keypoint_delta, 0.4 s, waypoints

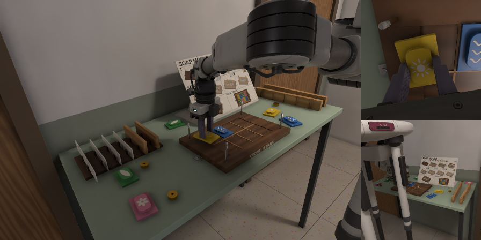R 65 385 682, 0 100 0, 68 0 73, 33. Base. Camera 445, -3 44 90, 100 7 0

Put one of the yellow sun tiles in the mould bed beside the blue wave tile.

R516507524506499516498499487 B500500500
